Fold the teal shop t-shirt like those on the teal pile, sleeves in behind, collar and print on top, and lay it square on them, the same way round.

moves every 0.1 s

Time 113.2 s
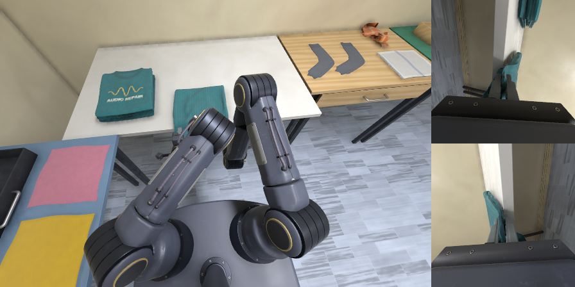C558 R509668383487525596503597475009e525577338 L456668375487526596497403525008e497583312

R500501499499500500500
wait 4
R500495500497500499500 L499494502497500499500
R501489502495500499500 L498488503495500499500
R501484504494500499500 L497484504495500499500
R501482505494500499500 L497482505494500499500
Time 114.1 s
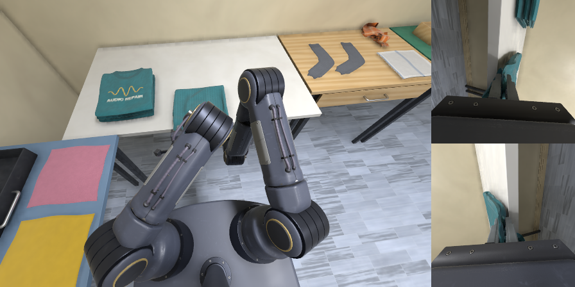C558 R510665384487531594505595469009e527569335 L455665376487531594496405531008e495576310

R501480506493500499500 L497480506493500499500
R501479508493500499500 L497480507492500499500
R500478509492500499500 L497478508492499499500
R499477509492501499500 L497477509492499499500
R499476510491501499500 L497476510491500499500
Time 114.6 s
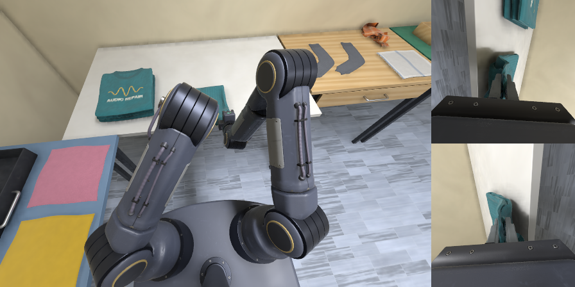C558 R510655388487543589506590457009e534552324 L454655380487543589494410543008e486557303

R498475511490500498500 L497474511490500499500
R497474511490500498500 L497474511490500499500
R497473511490500498500 L497474511490500498500
R497473512489500499500 L496473512490500498500
R497473512489500499500 L496472512490500499500
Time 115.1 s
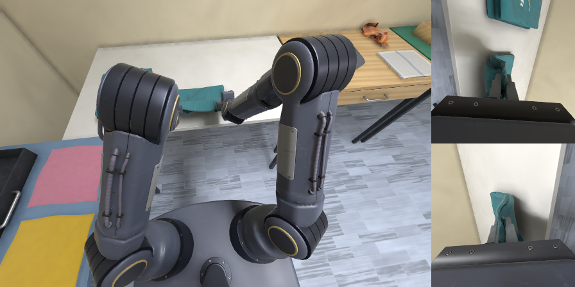C558 R509641395489559580509581441009e535539309 L452640387489560580491420559008e471542294

R497477509491500499500 L497476510491500499500
R496480508492500499500 L497479508492500499500
R497480508493500499500 L497481507493500499500
R496475509492500499500 L497477509492500499500
R497471510490501498500 L497473510490500499500
